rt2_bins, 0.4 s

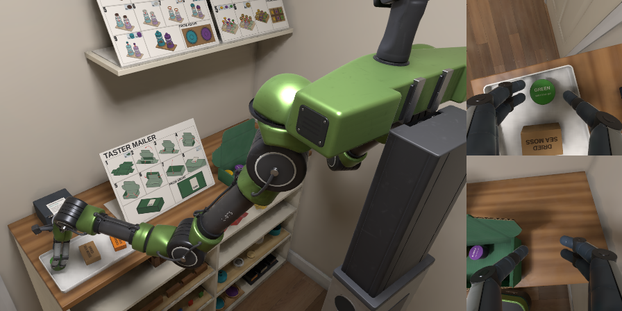R 692 -380 1013, 57 10 -82, 18 -98 0, 49, tips 0 -34 146, 12 33 147, -12 33 146. L 567 637 915, 5 33 -94, 99 -16 0, 59, tips 0 38 145, 12 -37 146, -12 -37 147. Base. Camera -342 670 1845, 65 -51 -56, -58 -81 6

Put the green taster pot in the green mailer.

0 128 128 128 128 128 128 154 128 128 128 128 128 128 128 128 128 128 128 117 128 128 128 162 128 122 128 128 134 128 128 134 128 128 128 128
